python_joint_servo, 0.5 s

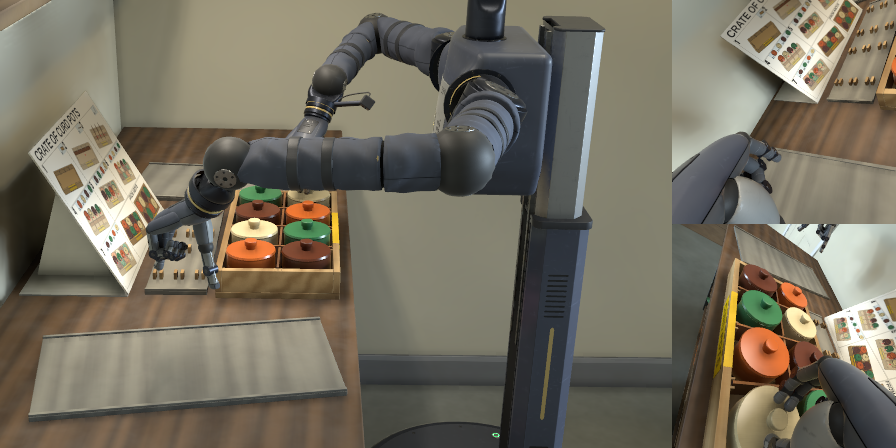R joints 91 65 -103 138 70 -45 17, 371 -131 90, 1 0 -100, 49 87 0, 31, tips 15 24 124, 24 70 125, 6 69 125, -10 41 64, -22 40 57. L joints 113 78 -116 87 114 -54 -34, 542 452 151, 0 0 -100, -83 56 0, 66, tips 15 9 124, 15 -102 125, 6 -44 74, -10 -40 66, -21 -39 60. Torso joints 657. Base. Camera 327 1789 762, -1 -93 -37, -100 0 2
right.servo_j([1.582, 1.140, -1.801, 2.408, 1.222, -0.794, 0.302])
right.gripper.move(0.031)
right.move_thumb(0.015, 0.024, 0.124)
right.move_index(0.024, 0.070, 0.125)
right.move_middle(0.006, 0.069, 0.125)
right.move_ring(-0.010, 0.041, 0.064)
right.move_little(-0.022, 0.040, 0.057)
left.servo_j([1.975, 1.356, -2.033, 1.510, 1.996, -0.946, -0.586])
left.gripper.move(0.066)
left.move_thumb(0.015, 0.009, 0.124)
left.move_index(0.015, -0.102, 0.125)
left.move_middle(0.006, -0.044, 0.074)
left.move_ring(-0.010, -0.040, 0.066)
left.move_little(-0.021, -0.039, 0.060)
torso.move(0.657)
base.move(0.000, 0.000, 0.000)

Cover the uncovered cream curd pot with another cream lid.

right.servo_j([1.732, 1.299, -1.674, 2.341, 1.650, -0.930, -0.029])
right.move_middle(0.007, 0.069, 0.125)
right.move_ring(-0.010, 0.041, 0.065)
right.move_little(-0.022, 0.040, 0.059)
left.servo_j([1.975, 1.355, -2.033, 1.511, 1.995, -0.946, -0.585])
left.gripper.move(0.067)
left.move_thumb(0.015, 0.010, 0.124)
left.move_little(-0.021, -0.039, 0.059)
